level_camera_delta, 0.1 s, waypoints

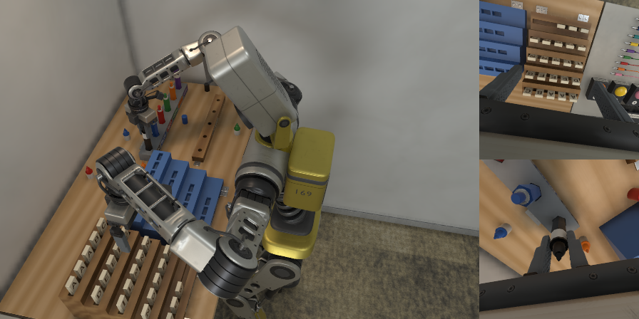R -346 1042 1069, 0 100 0, 80 0 -60, 25. L -238 798 513, 0 100 0, -26 0 -97, 110. Base. Camera 1159, 0 74 67, 100 0 0

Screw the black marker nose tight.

R500500500500520500492 L500500500 B500500500
